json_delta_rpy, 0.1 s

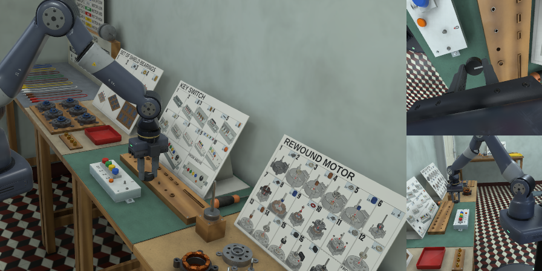R 393 -350 92, 0 -1 -100, 97 -26 1, 33. Base. Camera -453 -1259 747, 71 59 -38, 66 -75 8

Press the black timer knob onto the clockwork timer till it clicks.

{"arm": {"position": {"x": -6.6, "y": 21.5, "z": -1.4}, "grip": 0.00}}
